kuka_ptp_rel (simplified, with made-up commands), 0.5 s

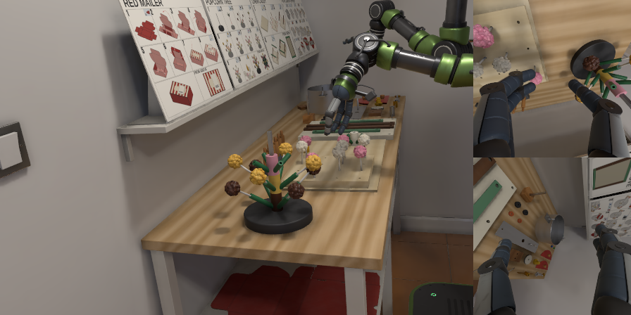R joints 37 -3 129 0 -107 0, 457 -506 308, 68 -52 -52, 41 -31 86, 126, tips 0 -75 146, 12 74 147, -12 74 147. L joints -7 -18 126 -49 -85 -96, 419 286 194, 32 13 -94, 20 96 20, 52, tips 0 35 146, 12 -34 147, -12 -34 147. Torso joints 799. Base. Camera 191 1496 507, 38 -88 -29, -92 -36 -12

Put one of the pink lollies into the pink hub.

L: PTP_REL {A1 -25.35, A2 -0.76, A3 -7.10, A4 -7.08, A5 -11.91, A6 9.92}
L: GRIP(51.8)
